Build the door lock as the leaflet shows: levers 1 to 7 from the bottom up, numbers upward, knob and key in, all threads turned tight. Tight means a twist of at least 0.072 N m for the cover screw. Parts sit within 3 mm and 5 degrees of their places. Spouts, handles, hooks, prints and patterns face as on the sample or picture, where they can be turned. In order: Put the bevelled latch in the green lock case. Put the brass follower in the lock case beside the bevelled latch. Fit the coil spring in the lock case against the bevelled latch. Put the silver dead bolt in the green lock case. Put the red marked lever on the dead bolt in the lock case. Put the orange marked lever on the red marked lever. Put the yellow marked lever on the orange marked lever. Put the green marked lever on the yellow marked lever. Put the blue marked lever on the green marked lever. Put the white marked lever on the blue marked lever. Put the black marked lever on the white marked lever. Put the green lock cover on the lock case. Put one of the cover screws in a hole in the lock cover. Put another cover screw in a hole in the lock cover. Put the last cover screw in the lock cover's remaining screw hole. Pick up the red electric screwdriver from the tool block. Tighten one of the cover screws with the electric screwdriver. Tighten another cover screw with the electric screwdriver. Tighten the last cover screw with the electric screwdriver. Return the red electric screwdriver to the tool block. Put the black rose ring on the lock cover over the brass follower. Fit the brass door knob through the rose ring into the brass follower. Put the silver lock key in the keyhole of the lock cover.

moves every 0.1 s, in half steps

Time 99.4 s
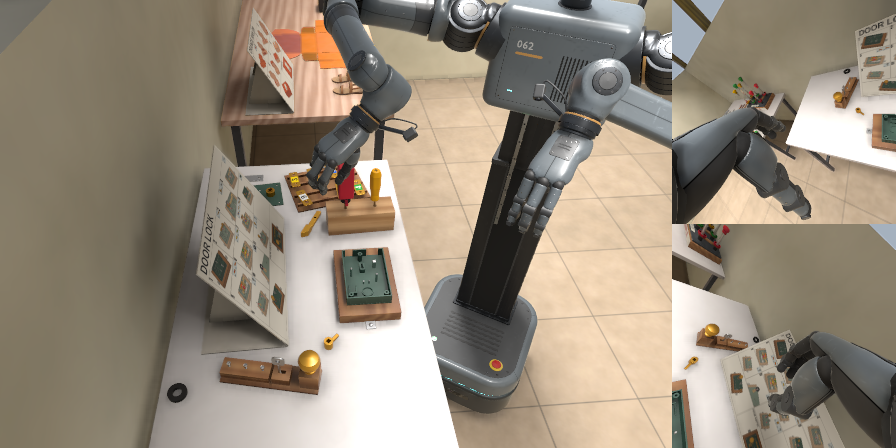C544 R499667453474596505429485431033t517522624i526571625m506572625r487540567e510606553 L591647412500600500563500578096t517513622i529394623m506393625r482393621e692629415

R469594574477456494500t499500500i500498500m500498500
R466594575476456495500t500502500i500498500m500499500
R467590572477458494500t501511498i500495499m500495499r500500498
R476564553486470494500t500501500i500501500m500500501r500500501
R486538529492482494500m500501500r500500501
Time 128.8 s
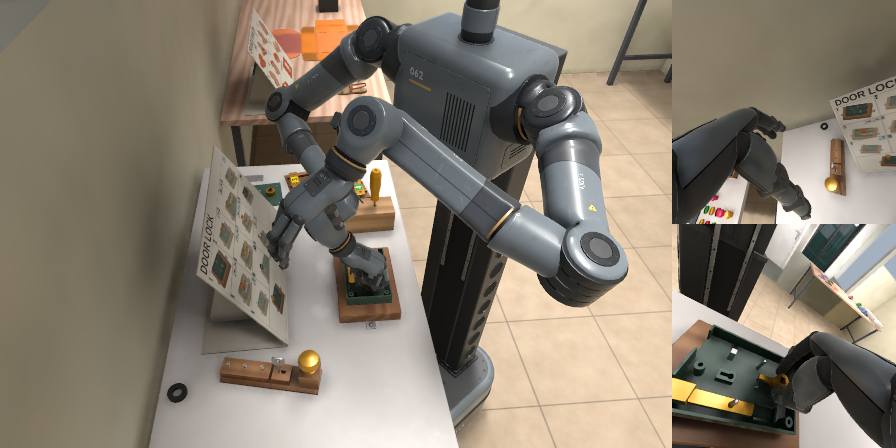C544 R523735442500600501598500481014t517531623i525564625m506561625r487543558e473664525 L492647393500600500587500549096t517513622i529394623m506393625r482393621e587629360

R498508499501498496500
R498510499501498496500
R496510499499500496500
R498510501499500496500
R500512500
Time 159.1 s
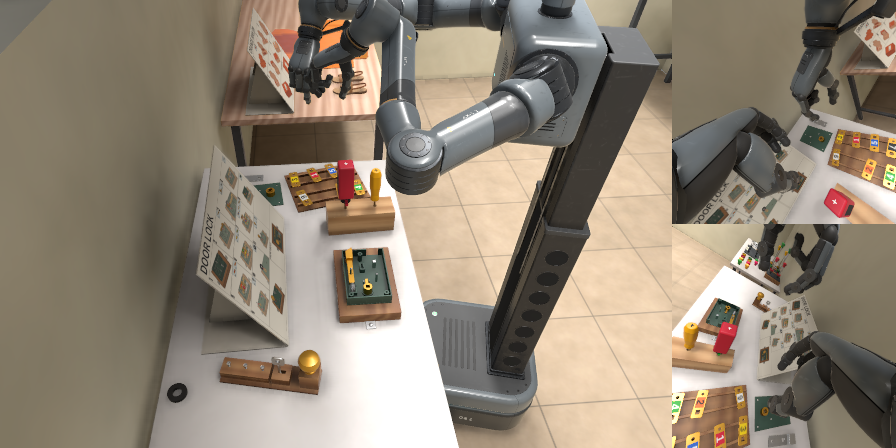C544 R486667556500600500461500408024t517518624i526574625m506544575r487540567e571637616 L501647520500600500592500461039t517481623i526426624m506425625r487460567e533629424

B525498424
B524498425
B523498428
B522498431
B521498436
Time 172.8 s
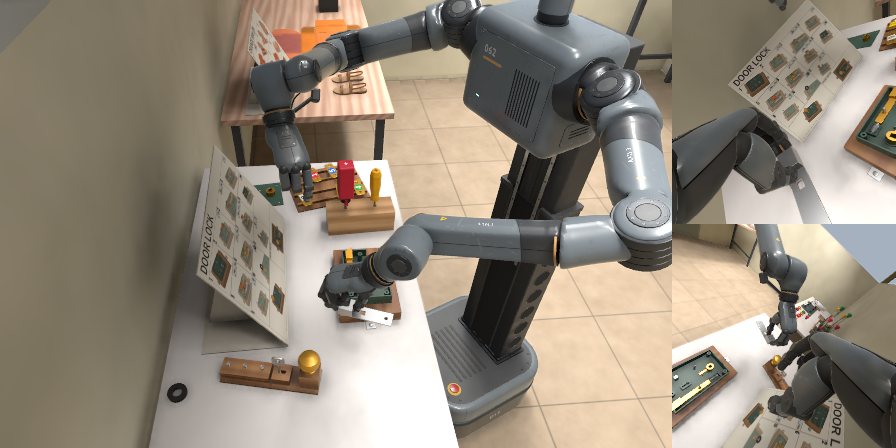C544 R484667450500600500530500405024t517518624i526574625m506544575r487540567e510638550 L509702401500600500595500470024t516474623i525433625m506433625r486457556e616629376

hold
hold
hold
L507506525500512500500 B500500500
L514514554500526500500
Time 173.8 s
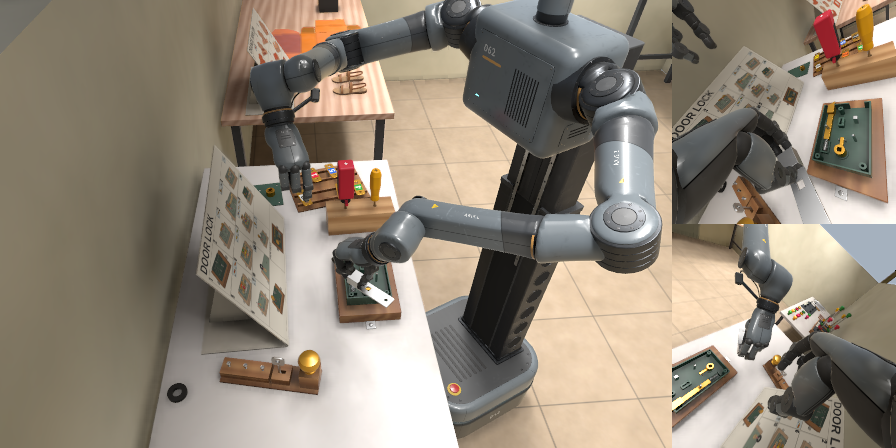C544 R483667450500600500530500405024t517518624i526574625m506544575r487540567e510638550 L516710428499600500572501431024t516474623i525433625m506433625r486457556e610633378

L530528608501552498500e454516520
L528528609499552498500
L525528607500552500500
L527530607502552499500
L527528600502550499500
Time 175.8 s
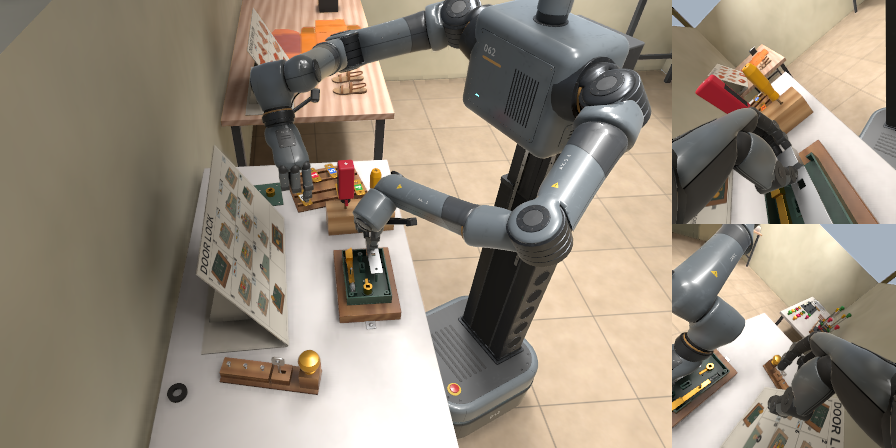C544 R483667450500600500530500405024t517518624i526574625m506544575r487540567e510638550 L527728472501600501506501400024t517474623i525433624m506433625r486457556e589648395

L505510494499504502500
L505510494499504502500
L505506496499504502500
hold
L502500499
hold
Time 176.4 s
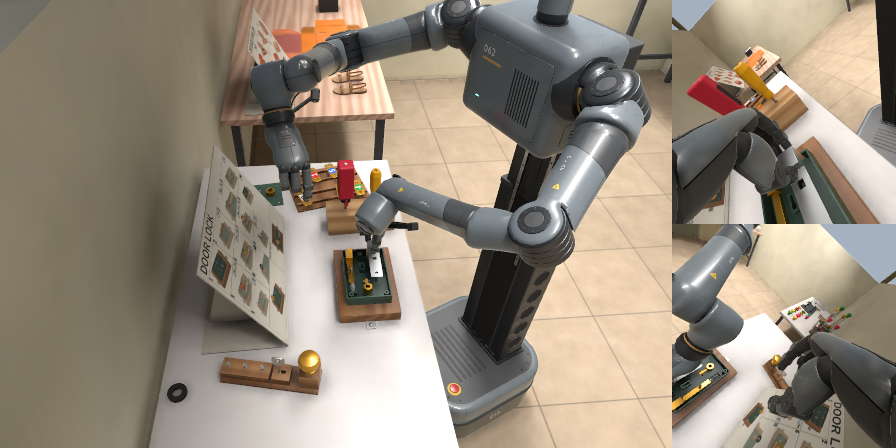C544 R483667450500600500530500405024t517518624i526574625m506544575r487540567e510638550 L528731471499600500503500400024t517474623i525433624m506433625r486457556e589648395

hold
L501500502
L499500502498498501500
hold
L500500500
L500502500
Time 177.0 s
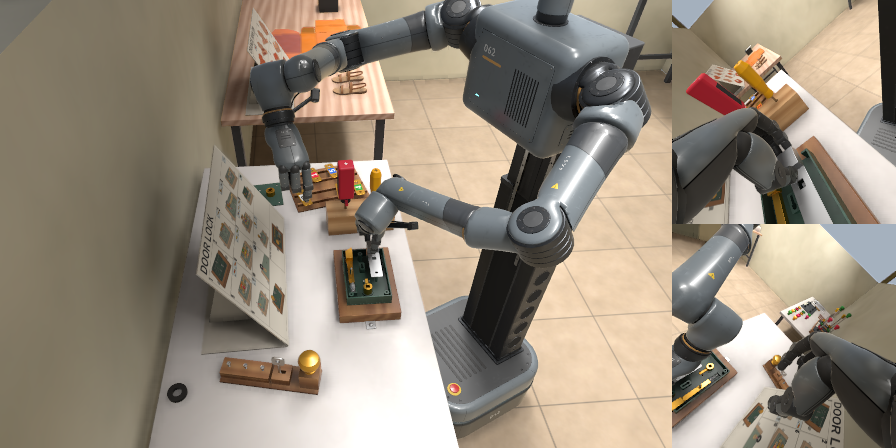C544 R483667450500600500530500405024t517518624i526574625m506544575r487540567e510638550 L528731471499600499504499400024t517474623i525433624m506433625r486457556e589648395

L500502500
L502502499
L502504499
L500504500
L500502500e496496501
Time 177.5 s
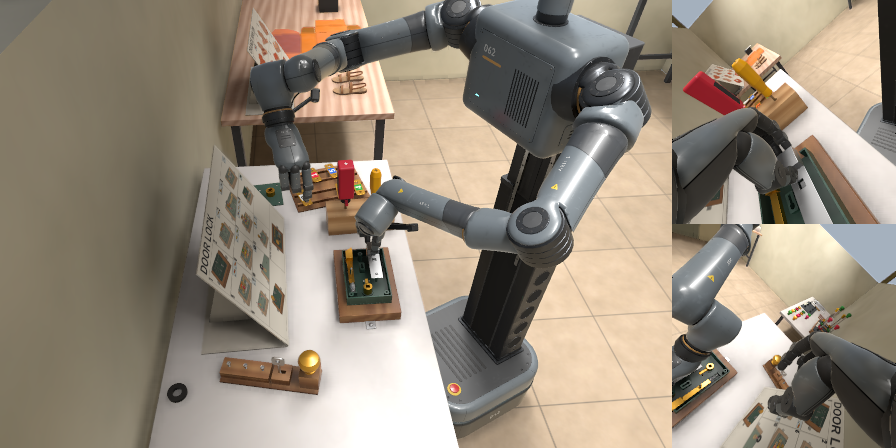C544 R483667450500600500530500405024t517518624i526574625m506544575r487540567e510638550 L528732471499600499503499400024t517474623i525433624m506433625r486457556e589649395

L500502500e496496501
L500504500e498500501
L501504502e499502502
L500504500e501502502
L500506500e501504502
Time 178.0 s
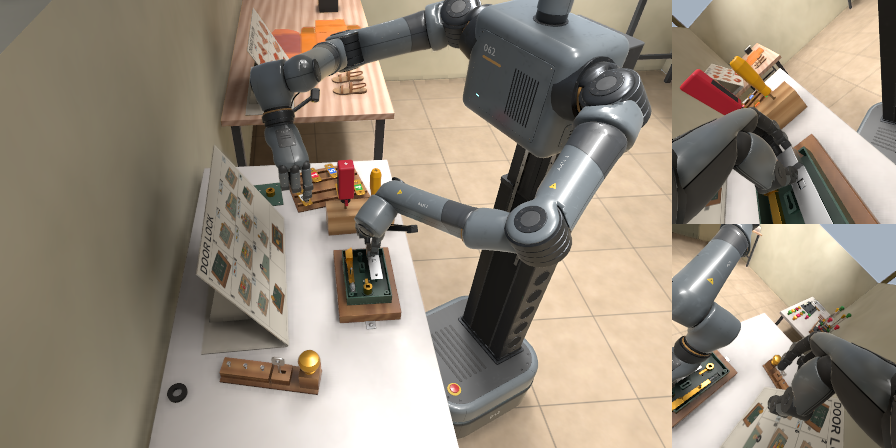C544 R483667450500600500530500405024t517518624i526574625m506544575r487540567e510637550 L528733471499600499504499400024t517474623i525433624m506433625r486457556e589649396

L502510499e499504502
hold
hold
hold
L501506502
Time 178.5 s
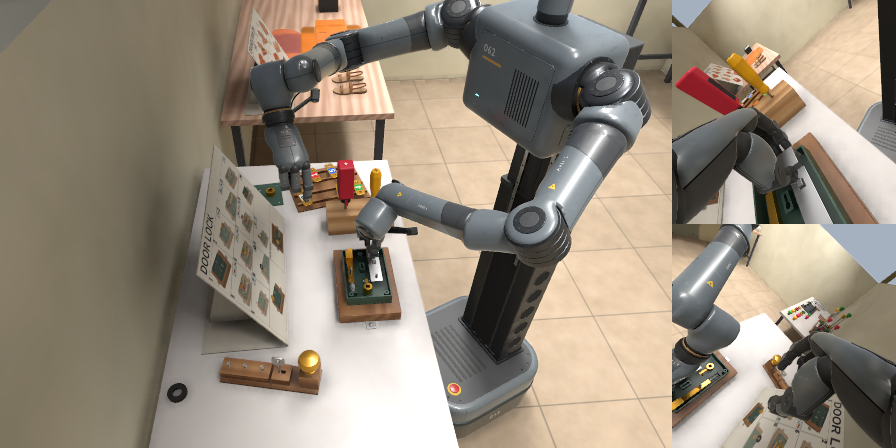C544 R483667450500600500530500405024t517518624i526574625m506544575r487540567e510638550 L528735471499600499503499400024t517474623i525433624m506433625r486457556e589649396

L500510500
L500508500
hold
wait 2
Lt500494498i500503499m500503499
Lt501500500i500501500m500501500
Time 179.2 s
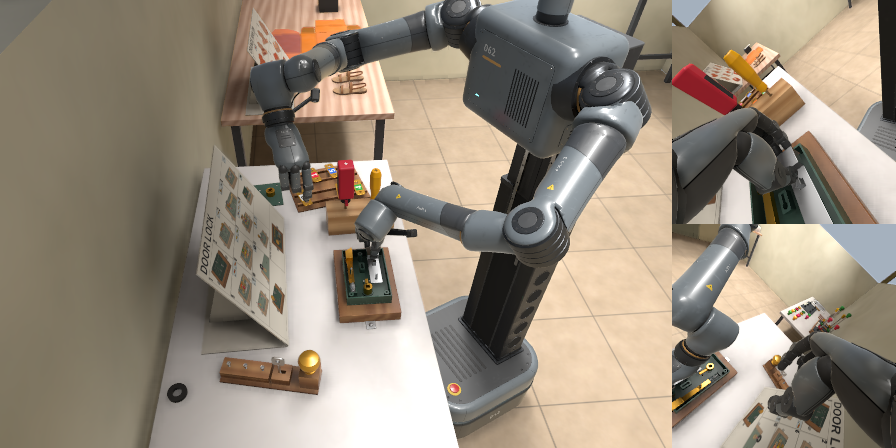C544 R483667450500600500530500405024t517518624i526574625m506544575r487540567e510638550 L528737471499600499503499400025t517474623i525433624m506433625r486457556e589650397

Lt500501500i500499500m500499500
Lt500502500i500498500m500498500
Lt500502500i500498500m500498500
Lt500503500i500497500m500497500
Lt500504500i500499500
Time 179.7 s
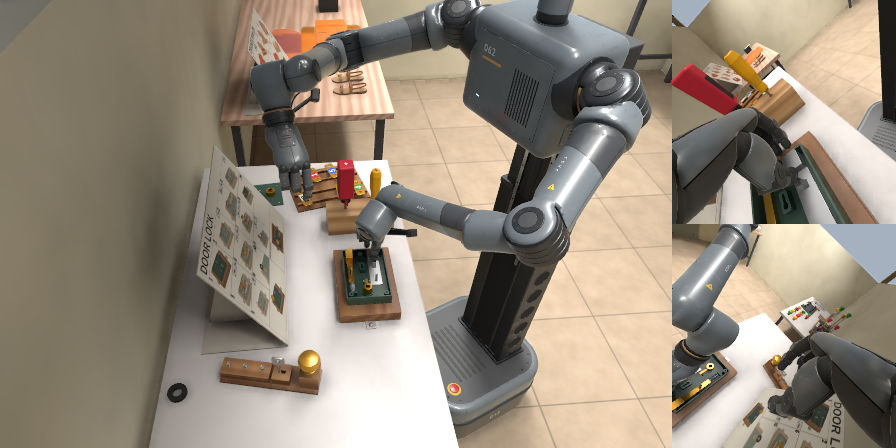C544 R483667450500600500530500405024t517518624i526574625m506544575r487540567e510638550 L528736471499600499503499400029t517475623i526430624m506430625r486457556e589650397

Lt500505500
hold
L502498499t500505501
L501490498t500505501
L501478498t500505501
L500478500
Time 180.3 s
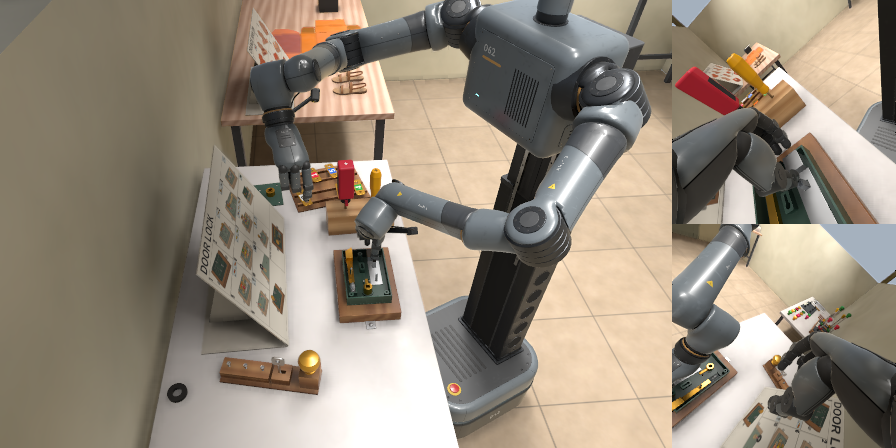C544 R483667450500600500530500405024t517518624i526574625m506544575r487540567e510638550 L528734471499600499504499400034t517480623i526430624m506429625r486457556e589649396

L500488500t499500500i500499500m500499500r500501503
Lt500498500r500502506
Lt500497500r500503507
Li500499500r500501506
Rt500499500i500501501m500500501 Lr500501504
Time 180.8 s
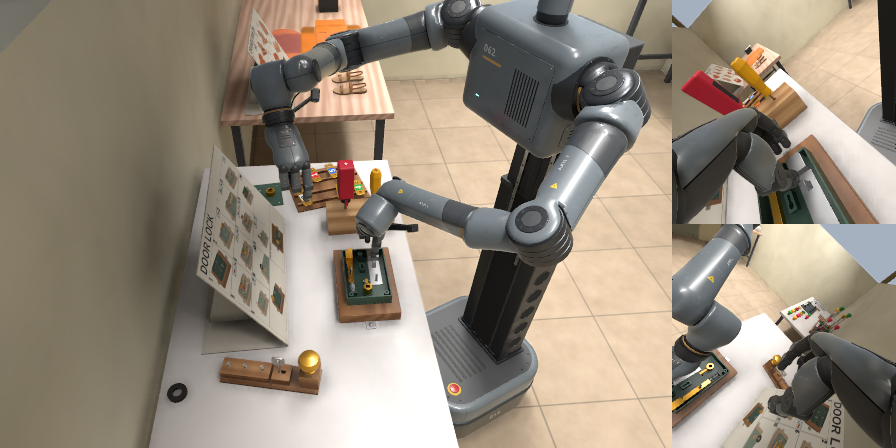C544 R483667450500600500530500405024t517518624i526574625m506544575r487540567e510638550 L528733471499600499504499400034t517479624i526429624m506428625r487460563e589648395

Rt500493501i501509502m500501512 Lr500500503
Rt500482501i502517502m500511532
Rt500474499i502526499m500539545
Rt500476497i502523497m500560536
Rm500545517
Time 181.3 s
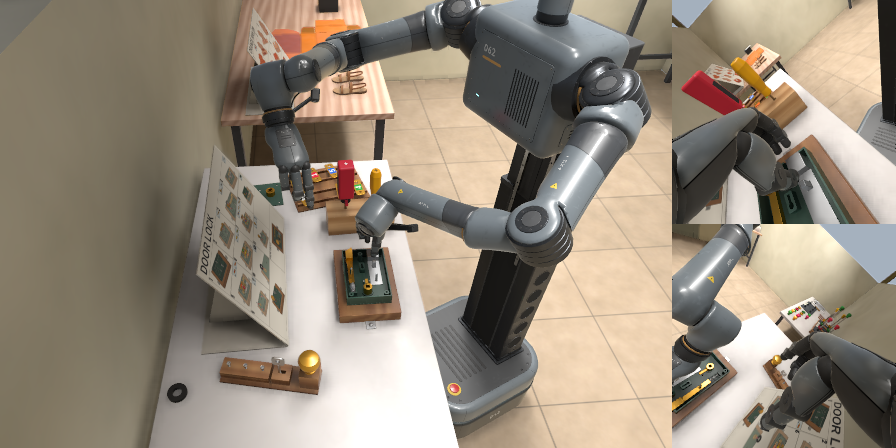C544 R483667450500600500530500405079t517494624i528601625m506578622r487540567e510638550 L528733471499600499504499400034t517478624i526428624m506428625r487460566e589648395

Rm500526502
Rm500511499
hold
Rm500504500
R501502504t500509501i499493501m500496500 L500496500
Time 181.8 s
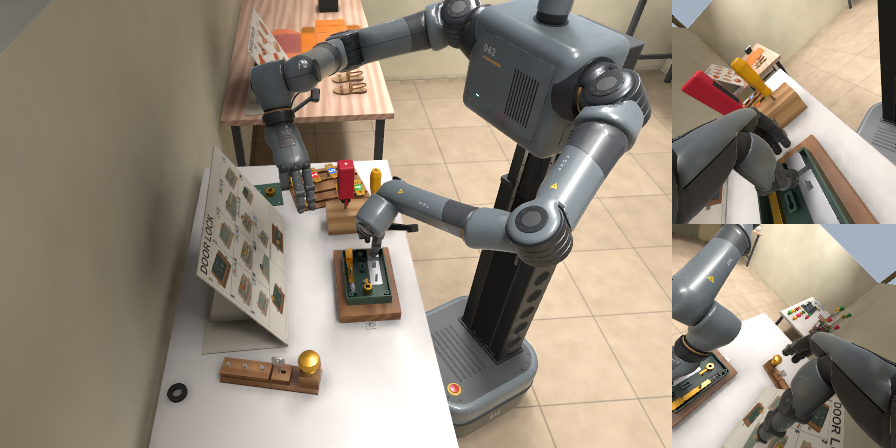C544 R483667450500600500530500405096t517487622i529606623m506606624r487540567e510638550 L528733471499600499504499400034t517478624i526428624m506428625r487460566e589648395

R502514527t500510502i499491501m500494500 L503472495500498500500
R501530552i499492501 L508448483500494500500
R502544577500498500500m500494500 L521448450500482500500
R505552594t500502500m500499500 L537464414500470500500e577460436
R506558600500498500500t500506501i500497501m500498501r500500499 L548478392502464499500e598458436
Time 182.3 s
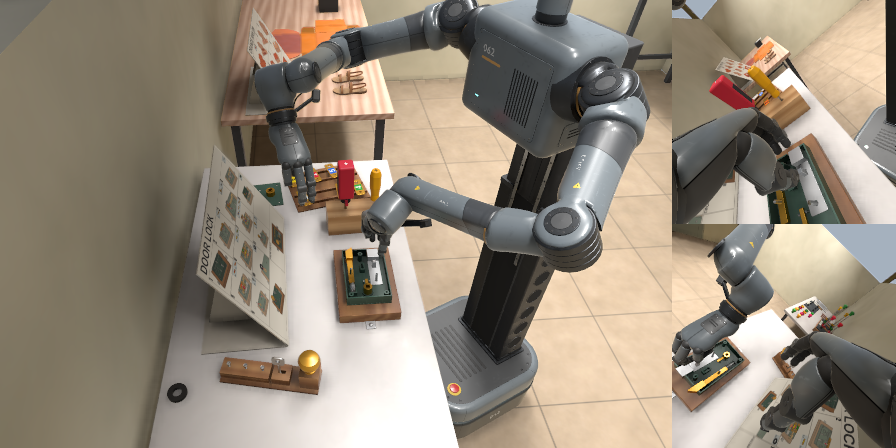C544 R484677466500600500531500405084t517497624i528596625m506599624r487540567e514642565 L532722460499600499517499401034t517478624i526428624m506428625r487460566e599641385

R506558600t500501500i500499500m500499500r500499500 L550484387502462499500e603458447
R505560603502498499500t500499500m500497500r500500501 L550488385502460499500e604452457
R503562603r500500501 L547488390499460498500
R502562606502498499500i500501500 L542488400499464498500
R503560603 L536490417500472500500
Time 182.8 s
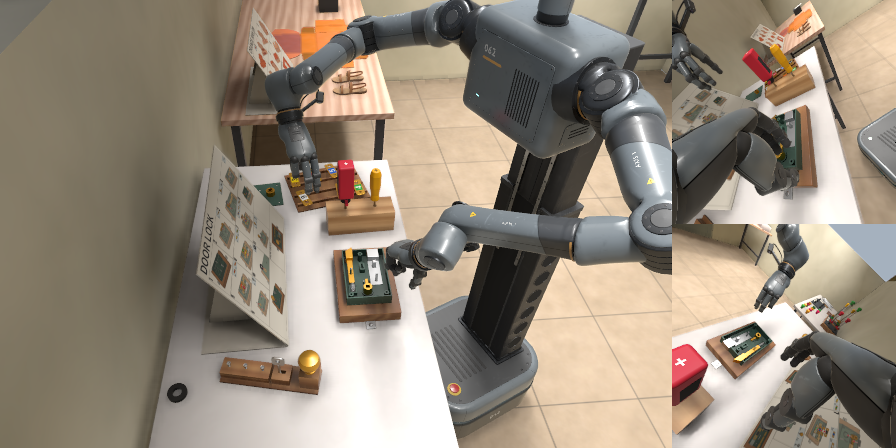C544 R485691491500600500532500405081t517498624i528595625m506597625r487540567e526642587 L544719433499600500549500413034t517478624i526428624m506428625r487460566e626628375

R503560603502498499500 L527492436500478500500
R503562603500496500500 L519496457499486498500
R501562604e538480543 L508498477499492498500
R501562604502498499500
R503558601
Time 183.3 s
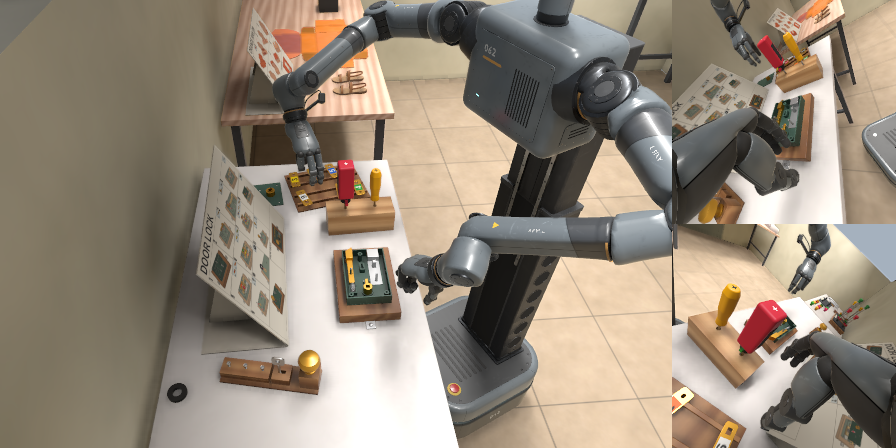C544 R487710523500600500535500406082t517498624i528596625m506596625r487540567e538638601 L550717420500600500562500421034t517478624i526428624m506428625r487460566e635623374

R503560603502498501500
R503560603
R505560601500498500500
R505560603
R504560599502498499500
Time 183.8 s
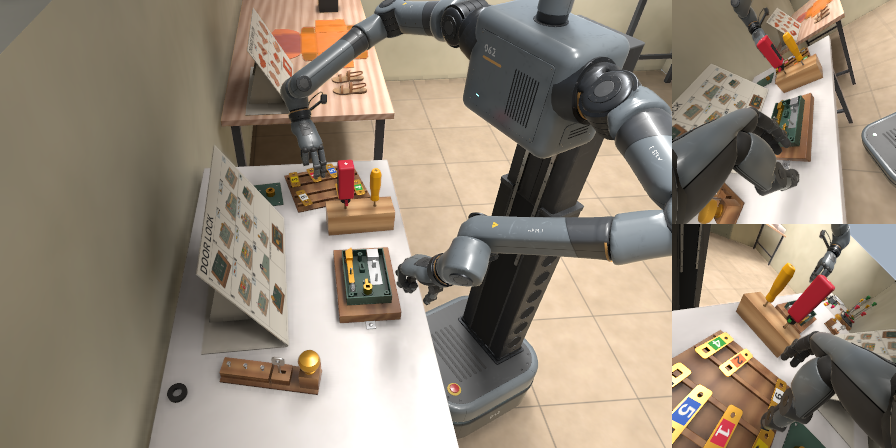C544 R488726552499600500536500407082t517498624i528596625m506596625r487540567e546638606 L550717420500600500561500421034t517478624i526428624m506428625r487460566e634624374

R502558585
R502556564502498501500e500520494
R501548533
R500536508
R502520499
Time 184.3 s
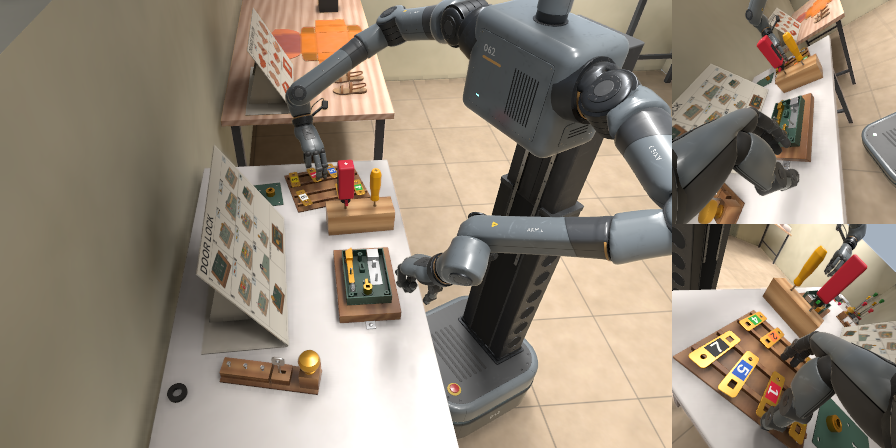C544 R488740566499600501538501407082t517498624i528596625m506596625r487540567e547644605 L550717420500600500561500421034t517478624i526428624m506428625r487460566e634623374

hold
hold
hold
hold
R492504502499498498500
R487510504499496498500
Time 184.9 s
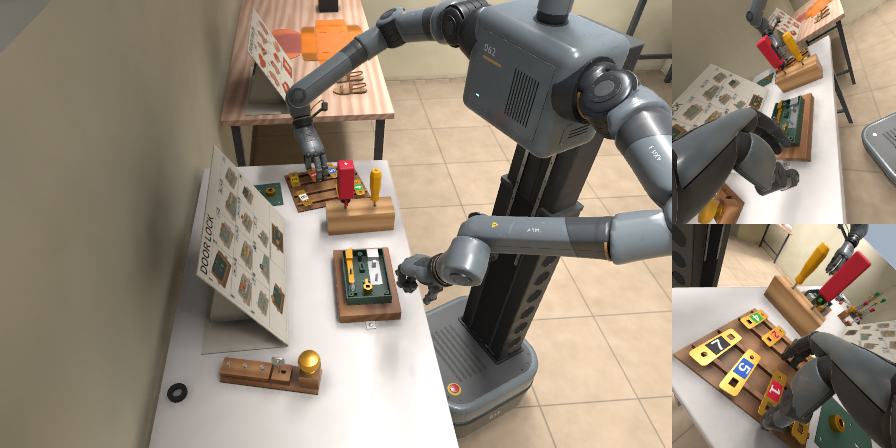C544 R488741566499600501538501408082t517498624i528596625m506596625r487540567e547645604 L550717420500600500561500421034t517478624i526428624m506428625r487460566e634623374

R490516503500496500500
R496520499
R500522500
R502522499
hold
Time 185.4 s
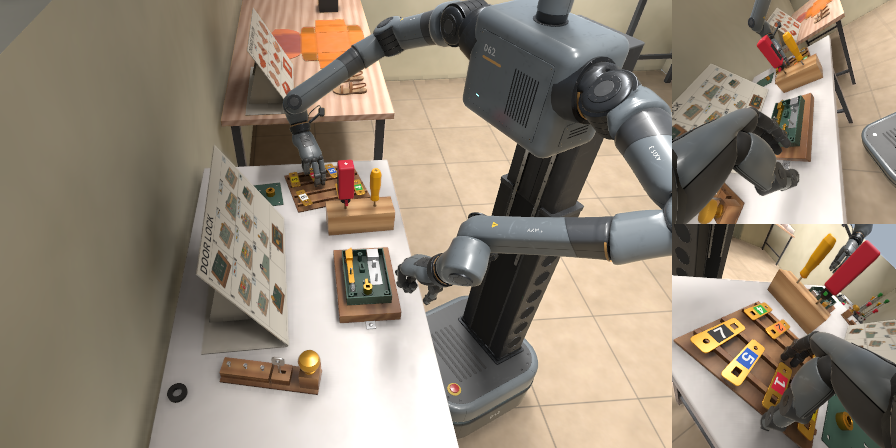C544 R487746567500600501540501408082t517498624i528596625m506596625r487540567e545650601 L550717420500600500561500421034t517478624i526428624m506428625r487460566e634623374

R500504500
hold
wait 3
Rt500504500i500496500m500495500
hold
Ri500496500m500495500
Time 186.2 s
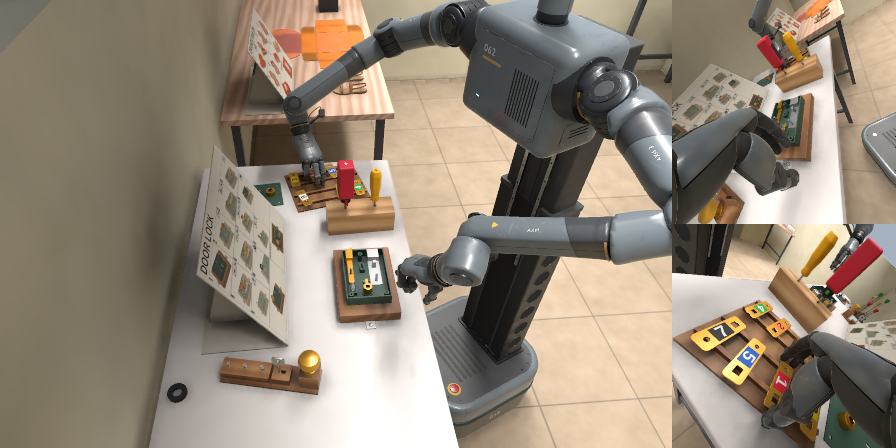C544 R487747566499600501540501408076t517501624i528593625m506593624r487540567e545650600 L550717420500600500561500421034t517478624i526428624m506428625r487460566e634623374

Rt500503500i500496500m500495500
Rt500503500i500496500m500495500
Rt500501500i500496500m500495500
Ri501500500m500499500r500500499
Rt500504500i500499500m500499500r500500497
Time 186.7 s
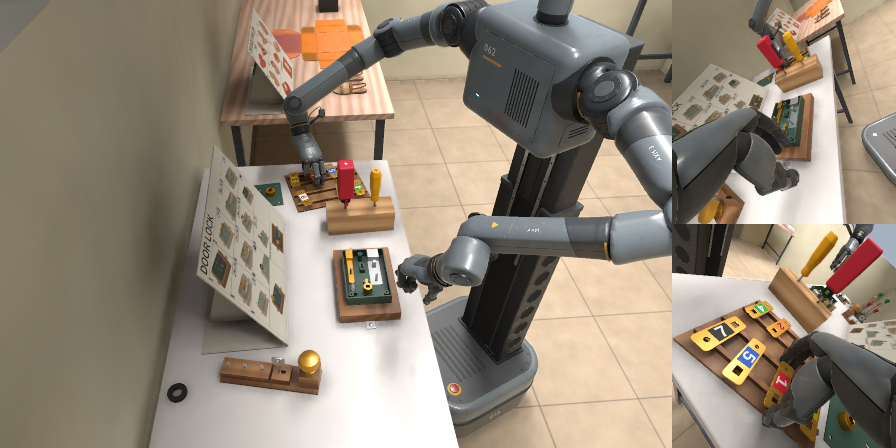C544 R487747566499600501540501408071t517501624i527589625m506589625r487540567e545650600 L550717420500600500561500421034t517478624i526428624m506428625r487460566e634623374

Ri500501500
Rt500505500i500499500r500500497
Ri500498500m500498500r500500497
hold
Rr500501498
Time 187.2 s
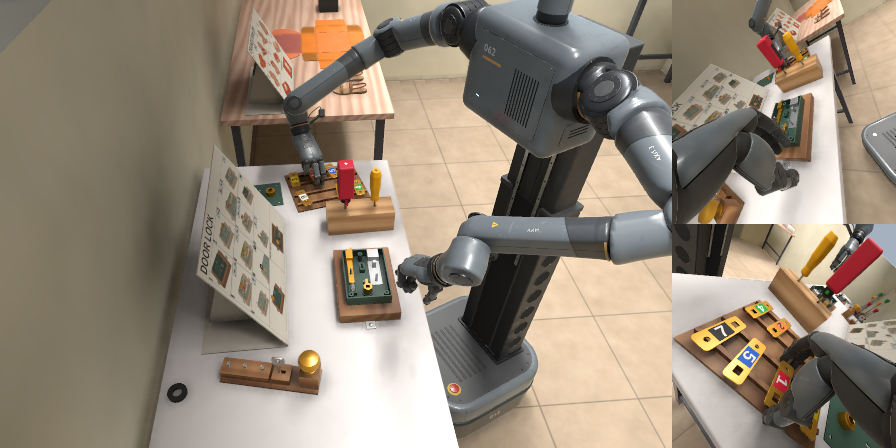C544 R487747567499600501540501408071t517502623i527590625m506590625r487541562e545650600 L550717420500600500561500421034t517478624i526428624m506428625r487460566e634623374

hold
hold
R499500498
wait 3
R502490499
R502480499
R500466500
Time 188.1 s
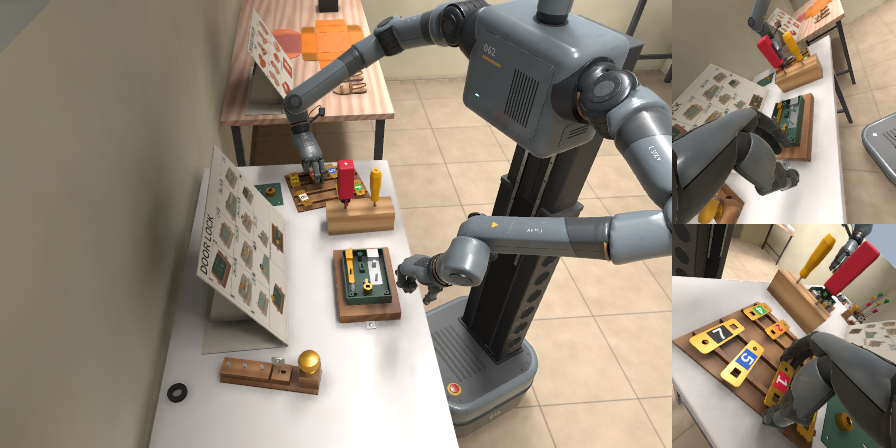C544 R487745566499600501540501408071t517502623i527590625m506590625r487541561e546649601 L550717420500600500561500421034t517478624i526428624m506428625r487460566e634623374

R500454492
R498446463500502500500
R494444429502506499500
R492450402502508499500
R491458390502508499500e478492488
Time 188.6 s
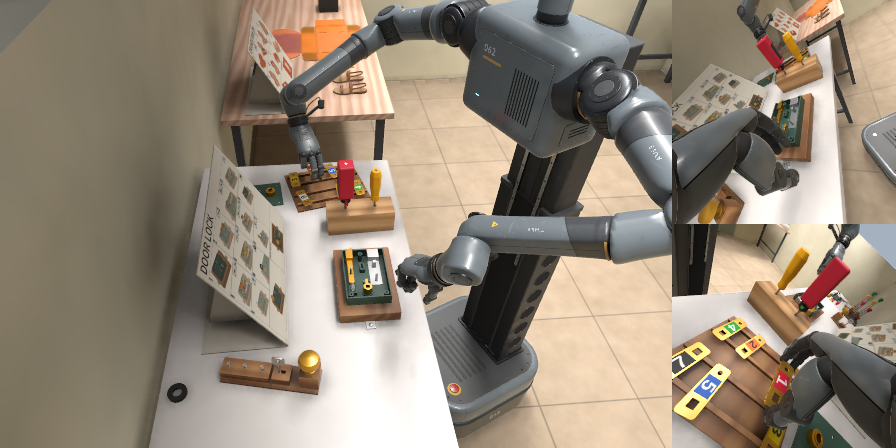C544 R486732553499600503536503407071t517502623i527590625m506590625r487541561e545643604 L550717420500600500561500421034t517478624i526428624m506428625r487460566e634623374

R495462383502508499500e474498483
R501464383500510500500e475506480
R513470382500510500500
R521474381502510501500
R530478381502510501500
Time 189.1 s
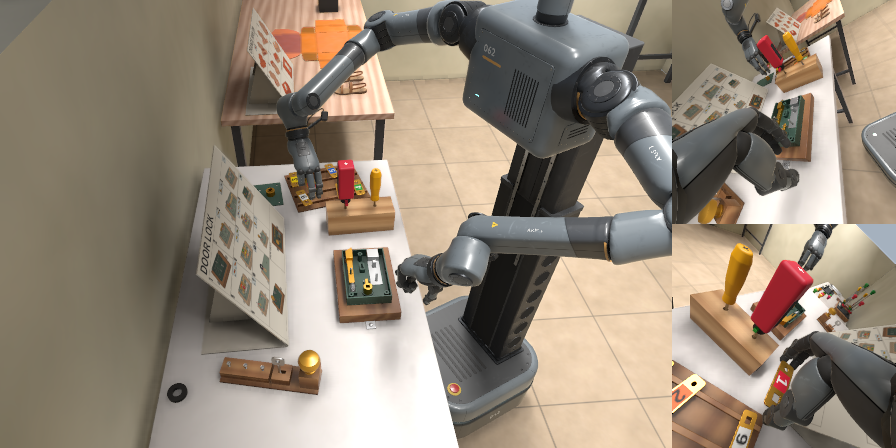C544 R487723520499600505528505404071t517502623i527590625m506590625r487541561e537645597 L550717420500600500561500421034t517478624i526428624m506428625r487460566e634624374

R537482383500510500500
R543486385500510500500
R549490390502510501500
R558496391502512501500
R563500396502512499500
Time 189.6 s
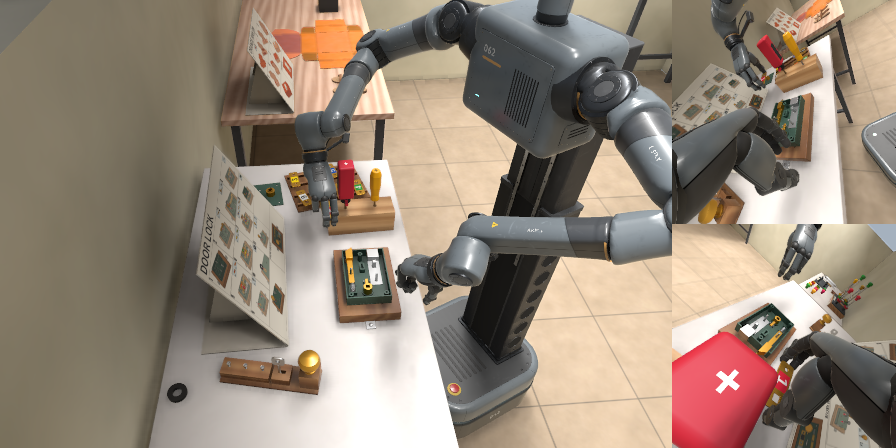C544 R499720489499600508518508402071t517502623i527590625m506590625r487541561e532655586 L550717420500600500561500421034t517478624i526428624m506428625r487460566e634624374

R571506402502510499500
R579510406502510501500
R585516413502510501500
R583518419500508500500
R576526432500508500500
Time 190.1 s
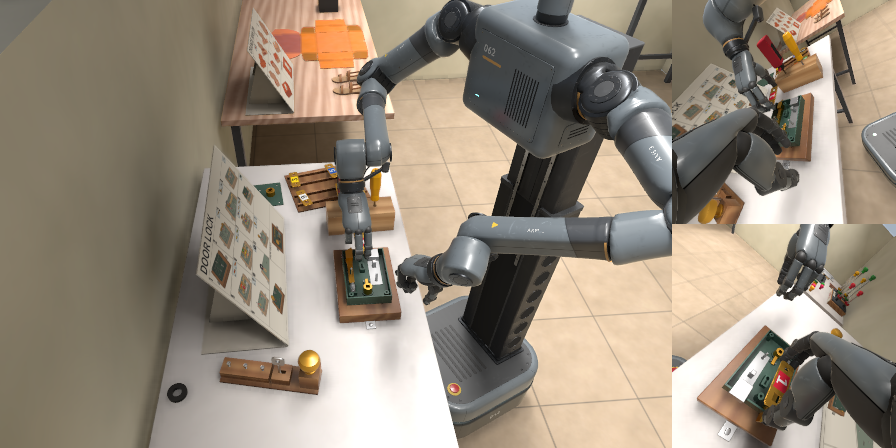C544 R521723463500599510509510401071t517502623i527590625m506590625r487541561e534668569 L550717420500600500561500421034t517478624i526428624m506428625r487460566e634624374

R560530447500506500500
R533534471500504500500
R510534491
R500522500
hold
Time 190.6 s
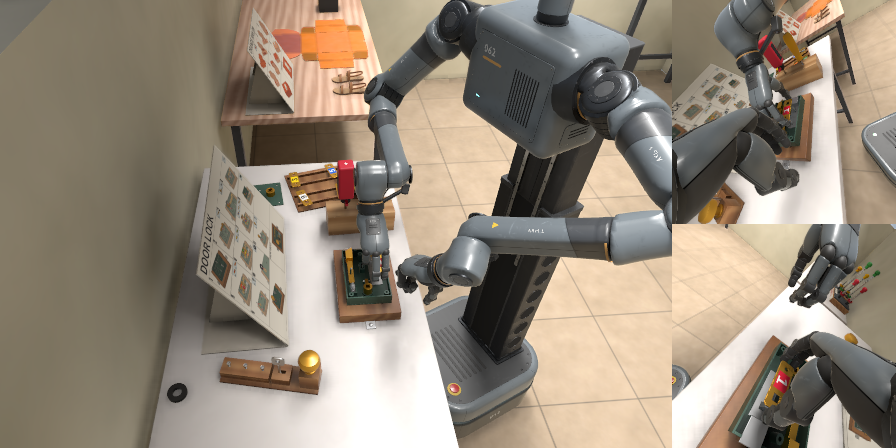C544 R529731456500599511505511401071t517502623i527590625m506590625r487541561e538675562 L550717420500600500561500421034t517478624i526428624m506428625r487460566e634624374

hold
hold
R499504502501498502500
R497510505501498504500
R497512503501498504500
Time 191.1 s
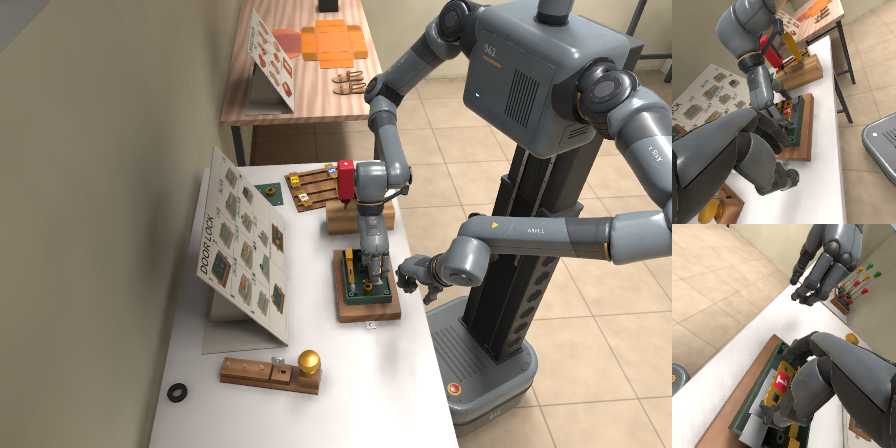C544 R529732456499599511506511401071t517502623i527590625m506590625r487541561e538675563 L550717420500600500561500421034t517478624i526428624m506428625r487460566e634624374

R497512503501498504500
R499508502
R501504502
hold
hold
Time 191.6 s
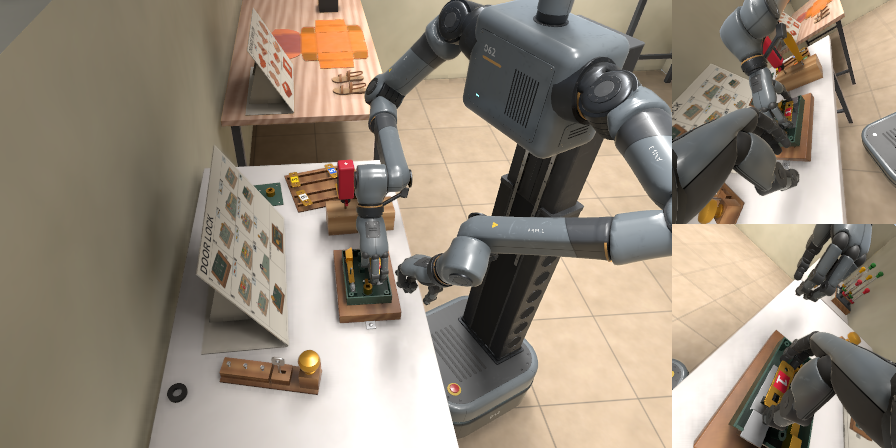C544 R528735457497599511507511401071t517502623i527590625m506590625r487541561e538675563 L550717420500600500561500421034t517478624i526428624m506428625r487460566e634624374

hold
R498500501
R500502500
R500502500
R500502500
R500502500
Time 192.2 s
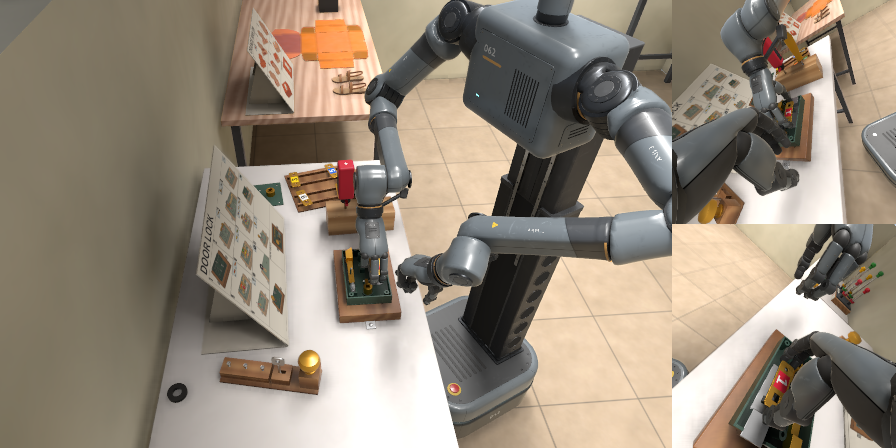C544 R528735457497599511507511401071t517502623i527590625m506590625r487541561e538675563 L550717420500600500561500421034t517478624i526428624m506428625r487460566e634624374

R500502500
R500504500
hold
R500502500
R500504500
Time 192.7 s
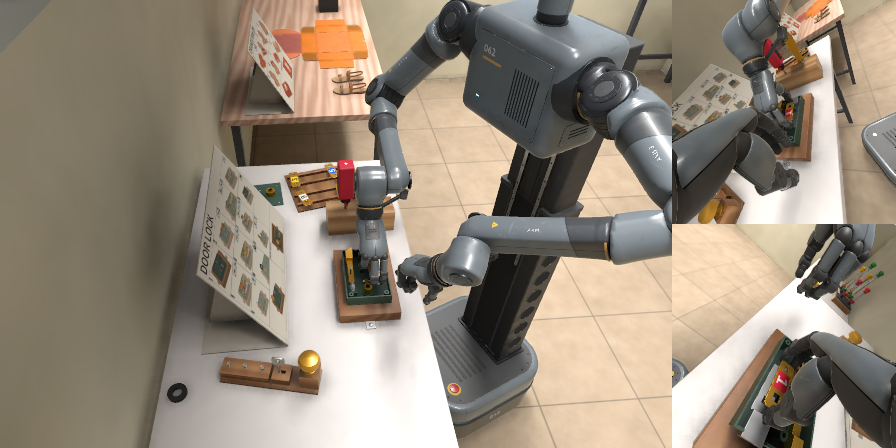C544 R528736457497599511507511401071t517502623i527590625m506590625r487541561e538675562 L550717420500600500561500421034t517478624i526428624m506428625r487460566e634624374

hold
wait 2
R500502500
R500506500501498502500
R500508500
R498508501
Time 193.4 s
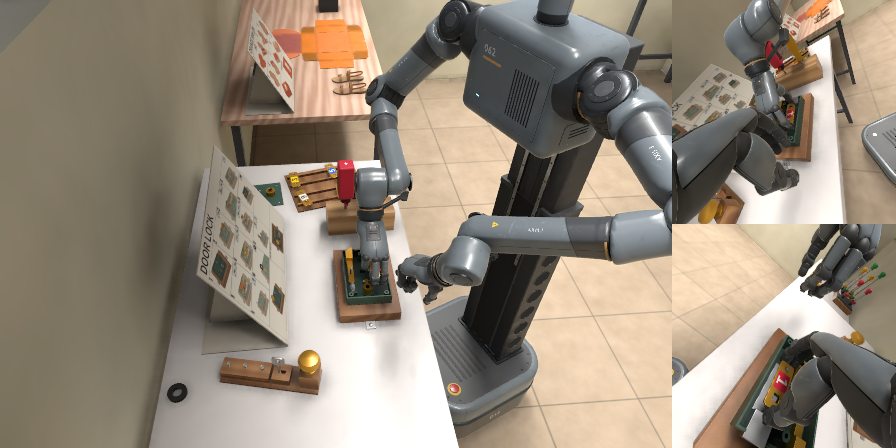C544 R528737457496599511508511401070t517502623i527590625m506589624r487541561e538675562 L550717420500600500561500421034t517478624i526428624m506428625r487460566e634624374

hold
hold
Rt501503501i500499500
R497504503t500501500m500499500
Rt500499500i500501500m500501500
